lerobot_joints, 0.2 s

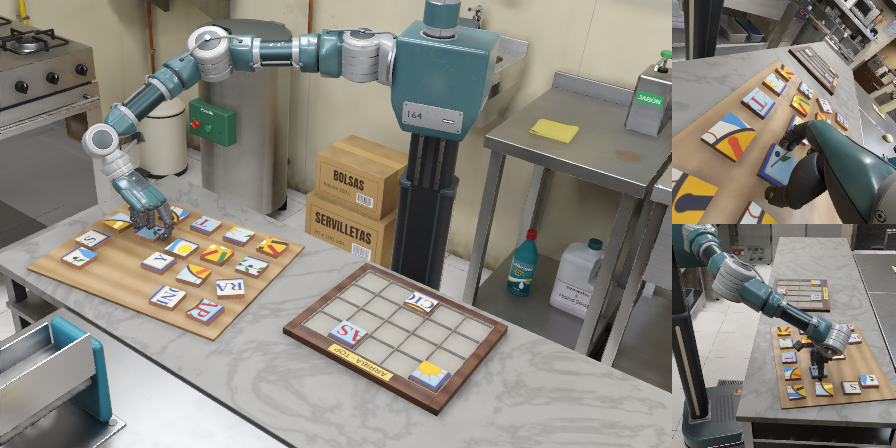R joints 80 77 -112 56 142 -79 -121, 404 -526 26, -1 0 -100, 9 100 0, 62, tips 15 8 124, 24 85 126, 7 85 126, -10 40 66, -21 39 60. Torso joints 768. Base. Camera 1572 273 897, -82 -26 -52, -34 94 6
{"j1.pos": 80.0, "j2.pos": 76.6, "j3.pos": -111.6, "j4.pos": 56.0, "j5.pos": 141.8, "j6.pos": -79.3, "j7.pos": -120.7, "grip.pos": 65, "thumb_x.pos": 15.3, "thumb_y.pos": 7.9, "thumb_z.pos": 124.4, "index_x.pos": 23.5, "index_y.pos": 85.2, "index_z.pos": 125.8, "middle_x.pos": 6.5, "middle_y.pos": 84.9, "middle_z.pos": 125.5, "ring_x.pos": -9.7, "ring_y.pos": 40.3, "ring_z.pos": 66.0, "little_x.pos": -21.5, "little_y.pos": 39.1, "little_z.pos": 59.7, "t1.pos": 767.9, "forward.pos": 0.0, "left.pos": 0.0, "turn_left.pos": 0.0}

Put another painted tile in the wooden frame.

{"j1.pos": 80.1, "j2.pos": 76.6, "j3.pos": -111.7, "j4.pos": 56.3, "j5.pos": 141.3, "j6.pos": -79.0, "j7.pos": -120.9, "grip.pos": 46, "thumb_x.pos": 15.3, "thumb_y.pos": 18.9, "thumb_z.pos": 124.4, "index_x.pos": 23.5, "index_y.pos": 75.2, "index_z.pos": 125.8, "middle_x.pos": 6.5, "middle_y.pos": 73.9, "middle_z.pos": 125.5, "ring_x.pos": -9.7, "ring_y.pos": 39.8, "ring_z.pos": 65.7, "little_x.pos": -21.4, "little_y.pos": 39.5, "little_z.pos": 58.9, "t1.pos": 767.9, "forward.pos": 0.0, "left.pos": 0.0, "turn_left.pos": 0.0}
